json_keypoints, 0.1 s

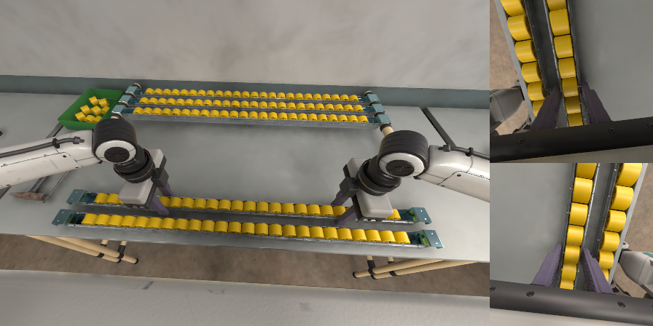R 351 -243 18, 0 0 -100, -100 1 0, 39. L 355 237 18, 0 0 -100, 100 -1 0, 40. Base. Head 3 54. Camera 143 4 523, 58 3 -81, 5 -100 0
{"right": {"points": [350.8, -243.5, 137.6, 380.5, -243.3, 17.6, 321.0, -242.9, 17.6]}, "left": {"points": [354.8, 236.5, 138.3, 384.6, 236.6, 18.3, 325.1, 237.0, 18.2]}, "base": [0.0, 0.0, 0.000], "head": [0.050, 0.949]}

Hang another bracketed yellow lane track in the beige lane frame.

{"right": {"points": [350.6, -243.6, 159.7, 375.1, -243.2, 39.7, 325.9, -243.0, 39.7]}, "left": {"points": [354.6, 236.5, 159.8, 379.3, 236.6, 39.8, 330.1, 237.0, 39.8]}, "base": [0.2, 0.0, 0.000], "head": [0.052, 0.949]}
